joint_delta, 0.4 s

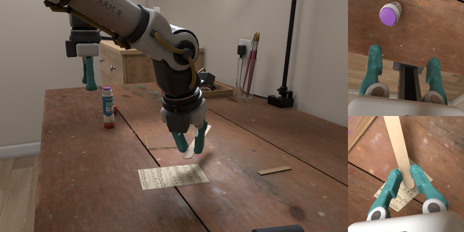R joints -6 64 9 55 0 45 -39, 653 -48 49, 26 18 -95, 73 -68 7, 14. L joints 3 30 0 95 0 55 -3, 503 205 133, 0 0 -100, 0 -100 0, 72. Torso joints 571. Camera 433 -519 270, 35 89 -30, 93 -37 1

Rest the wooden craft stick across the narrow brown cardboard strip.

R518541446445546395679497
